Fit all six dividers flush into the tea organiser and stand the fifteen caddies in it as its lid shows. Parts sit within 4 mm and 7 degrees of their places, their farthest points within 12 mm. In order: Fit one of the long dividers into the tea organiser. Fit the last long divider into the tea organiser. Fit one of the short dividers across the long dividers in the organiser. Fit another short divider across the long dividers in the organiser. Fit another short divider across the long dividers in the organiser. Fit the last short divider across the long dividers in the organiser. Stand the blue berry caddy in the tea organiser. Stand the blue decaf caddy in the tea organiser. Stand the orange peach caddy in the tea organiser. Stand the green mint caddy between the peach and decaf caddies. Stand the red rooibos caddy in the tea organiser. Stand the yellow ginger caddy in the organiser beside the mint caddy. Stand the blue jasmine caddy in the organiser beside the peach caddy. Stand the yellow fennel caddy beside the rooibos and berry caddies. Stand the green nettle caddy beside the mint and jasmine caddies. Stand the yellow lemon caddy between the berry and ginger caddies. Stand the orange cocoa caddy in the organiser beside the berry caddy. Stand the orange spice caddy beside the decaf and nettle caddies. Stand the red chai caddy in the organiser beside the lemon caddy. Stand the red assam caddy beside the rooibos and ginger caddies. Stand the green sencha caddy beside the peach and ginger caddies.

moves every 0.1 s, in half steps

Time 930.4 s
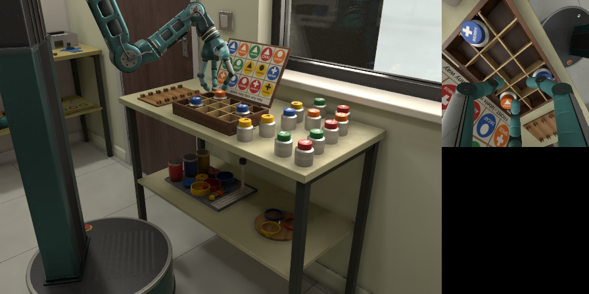C525 R496598587500600500410500545046t500469652i527516652m472516652e426568571

B500500418
B500500416
B500500415
B500500413
B500500413
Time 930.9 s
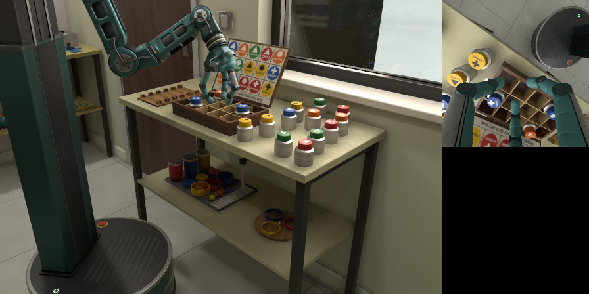C525 R500598555500600500426500568046t500469652i527516652m472516652e428568558

B500500414
B500500416
B500500418
B500500421
B500500424
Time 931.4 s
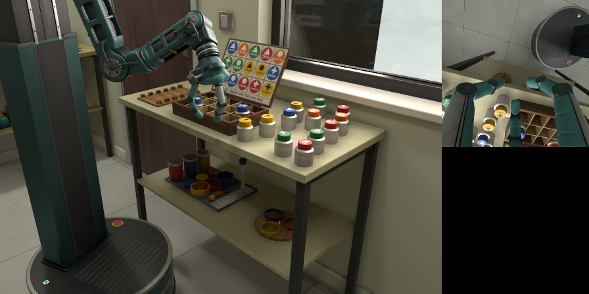C525 R492598517500600500453500588046t500469652i527516652m472516652e426568545

B500500429
B500500433
B500500438
R501500503 B500500443
B500500450
